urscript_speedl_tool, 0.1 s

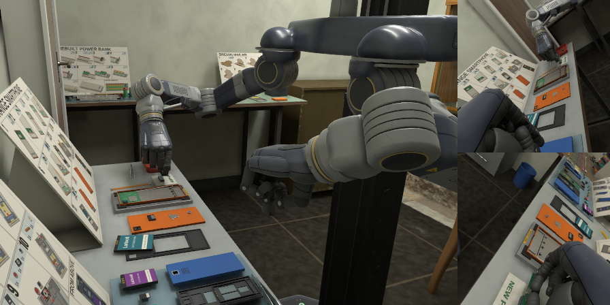R -162 353 917, 0 100 0, 37 0 -93, 0, tips 18 37 106, 19 54 107, 6 45 66, -10 41 59, -21 41 54. L 66 241 502, -23 94 25, 63 34 -70, 0, tips 21 -44 80, 17 -48 124, 6 -44 75, -10 -40 66, -22 -39 60. Base. Camera 380, 1 30 95, 100 -3 0

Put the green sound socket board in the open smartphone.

speedl(in_tool([0.015, 0.174, -0.003, 0.00, 0.00, 0.00]), a=5) # right
rq_move(255) # right
set_thumb([0.000, 0.000, 0.000]) # right
set_index([0.000, 0.000, 0.000]) # right
set_middle([0.000, 0.000, 0.000]) # right
set_ring([0.000, 0.000, 0.000]) # right
set_little([0.000, 0.000, 0.000]) # right
speedl(in_tool([0.000, 0.000, 0.000, 0.00, 0.00, 0.00]), a=5) # left
rq_move(255) # left
set_thumb([0.000, 0.000, 0.000]) # left
set_index([0.000, 0.000, 0.000]) # left
set_middle([0.000, 0.000, 0.000]) # left
set_ring([0.000, 0.000, 0.000]) # left
set_little([0.000, 0.000, 0.000]) # left
set_base([0.000, 0.000, 0.00])
